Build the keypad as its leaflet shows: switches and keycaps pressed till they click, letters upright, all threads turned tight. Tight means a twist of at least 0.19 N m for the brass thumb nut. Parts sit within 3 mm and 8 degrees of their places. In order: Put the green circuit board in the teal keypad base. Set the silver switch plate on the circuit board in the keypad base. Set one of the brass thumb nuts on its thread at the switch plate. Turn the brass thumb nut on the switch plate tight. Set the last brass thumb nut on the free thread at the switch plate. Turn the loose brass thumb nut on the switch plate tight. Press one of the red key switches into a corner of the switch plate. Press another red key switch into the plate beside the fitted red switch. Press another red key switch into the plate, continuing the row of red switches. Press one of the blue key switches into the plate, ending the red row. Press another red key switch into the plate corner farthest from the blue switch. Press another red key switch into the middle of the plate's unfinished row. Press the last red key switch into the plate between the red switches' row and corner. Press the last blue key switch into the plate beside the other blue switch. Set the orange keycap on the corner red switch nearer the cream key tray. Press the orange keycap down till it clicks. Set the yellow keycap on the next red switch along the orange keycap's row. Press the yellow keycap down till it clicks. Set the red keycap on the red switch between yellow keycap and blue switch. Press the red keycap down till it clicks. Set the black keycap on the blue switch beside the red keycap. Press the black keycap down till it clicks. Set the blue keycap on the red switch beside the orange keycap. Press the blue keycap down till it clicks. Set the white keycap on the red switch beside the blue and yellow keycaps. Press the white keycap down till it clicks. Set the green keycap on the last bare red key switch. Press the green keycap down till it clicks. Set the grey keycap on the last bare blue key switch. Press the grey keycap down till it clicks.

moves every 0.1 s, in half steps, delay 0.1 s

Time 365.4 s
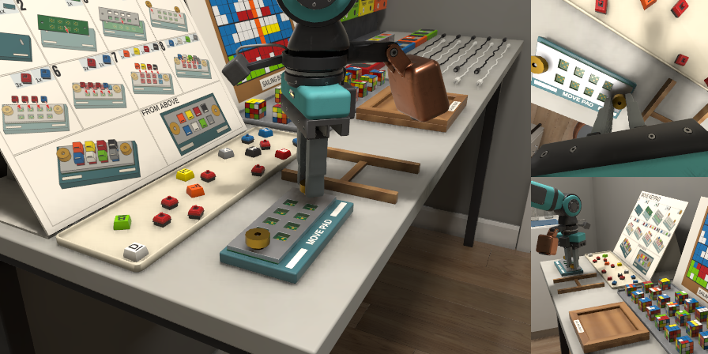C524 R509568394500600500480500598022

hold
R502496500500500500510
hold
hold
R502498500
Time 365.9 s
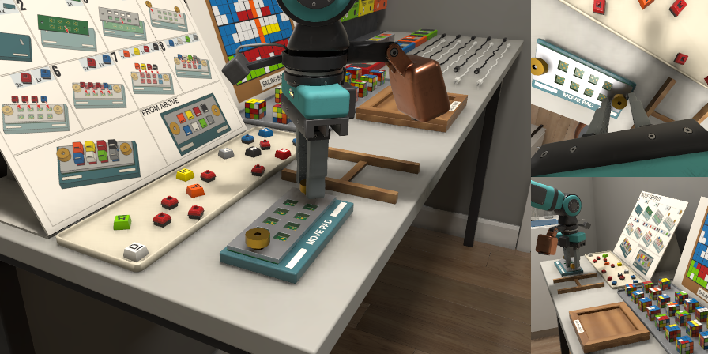C524 R509568394500600500480500598032

hold
R502498498500472500500
R502498498500428500500
R502498500500388500500
R502498500500366500500
R502496500500356500500
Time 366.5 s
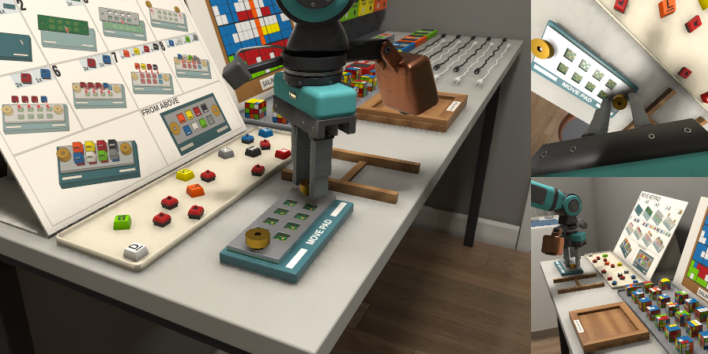C524 R509568394500600500444500583032

R502496500500354500500
R504496500500352500500
R504498500500354502500
R504498500500354502500
R502496500500354502500
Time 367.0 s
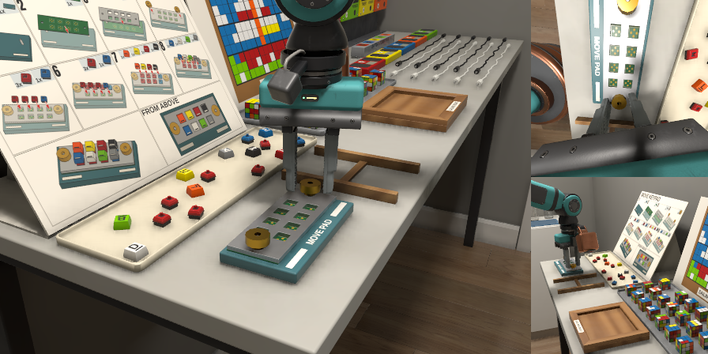C524 R509568394500600500400500507032

R502496500500352500500
R502496500500352500500
R502498500500352500500
R502498500500354502500
R502498500500354502500
